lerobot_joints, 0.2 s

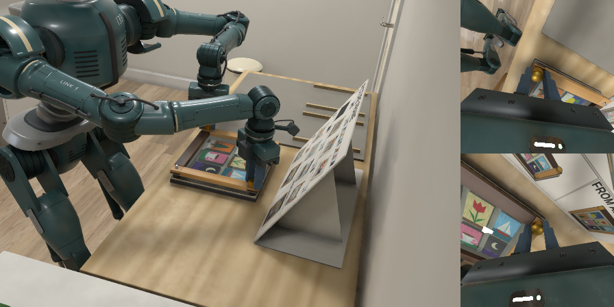R joints 77 -6 -71 46 -112 95 165, 554 46 856, -2 3 -100, 90 -43 -3, 24. L joints 72 64 -81 138 80 -91 -166, 300 216 856, 0 0 -100, 87 50 0, 24. Torso joints 330. Base. Camera 994 -841 1504, -43 75 -51, 84 53 7
{"right_j1.pos": 77.0, "right_j2.pos": -6.5, "right_j3.pos": -70.7, "right_j4.pos": 46.4, "right_j5.pos": -112.0, "right_j6.pos": 94.9, "right_j7.pos": 165.4, "right_grip.pos": 22, "left_j1.pos": 72.2, "left_j2.pos": 63.8, "left_j3.pos": -80.9, "left_j4.pos": 138.4, "left_j5.pos": 79.5, "left_j6.pos": -91.2, "left_j7.pos": -166.4, "left_grip.pos": 22, "t1.pos": 330.0, "forward.pos": 0.0, "left.pos": 0.0, "turn_left.pos": 0.0}

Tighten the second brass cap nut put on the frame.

{"right_j1.pos": 77.5, "right_j2.pos": -6.2, "right_j3.pos": -72.1, "right_j4.pos": 46.4, "right_j5.pos": -110.2, "right_j6.pos": 94.2, "right_j7.pos": 146.8, "right_grip.pos": 35, "left_j1.pos": 71.1, "left_j2.pos": 63.7, "left_j3.pos": -79.7, "left_j4.pos": 138.3, "left_j5.pos": 79.4, "left_j6.pos": -91.7, "left_j7.pos": -147.3, "left_grip.pos": 36, "t1.pos": 329.9, "forward.pos": 0.0, "left.pos": 0.1, "turn_left.pos": 0.0}
